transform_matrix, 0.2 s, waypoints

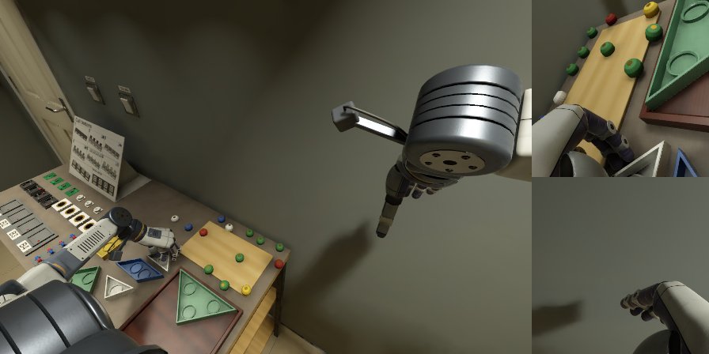R 469 5 467, 0 0 -100, 100 -9 0, 96, tips 15 -12 123, 21 106 124, 4 106 125, -13 107 122, -28 104 102. L 346 574 24, 0 0 -100, -68 73 0, 16, tips 15 -31 124, 24 -62 126, 7 -62 126, -10 -40 66, -22 -39 59. Base. Camera 124 44 750, 67 40 -62, 51 -86 0
right matrix: 0.087 0.996 -0.002 0.469 0.996 -0.087 0.001 0.005 0.000 -0.002 -1.000 0.467; gripper: 0.096; thumb: 0.015 -0.012 0.123; index: 0.021 0.106 0.124; middle: 0.004 0.106 0.125; ring: -0.013 0.107 0.122; little: -0.028 0.104 0.102
left matrix: -0.729 -0.684 0.002 0.346 -0.684 0.729 0.000 0.574 -0.001 -0.001 -1.000 0.024; gripper: 0.016; thumb: 0.015 -0.031 0.124; index: 0.024 -0.062 0.126; middle: 0.007 -0.062 0.126; ring: -0.010 -0.040 0.066; little: -0.022 -0.039 0.059
base: 0.000 0.000 0.000

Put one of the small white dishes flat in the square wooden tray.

right matrix: 0.087 0.996 -0.002 0.469 0.996 -0.087 0.000 0.005 0.000 -0.002 -1.000 0.467
left matrix: -0.729 -0.685 0.002 0.346 -0.685 0.729 0.000 0.574 -0.001 -0.001 -1.000 0.024; gripper: 0.006; thumb: 0.015 -0.036 0.124; index: 0.024 -0.056 0.126; middle: 0.007 -0.056 0.126; little: -0.021 -0.040 0.059
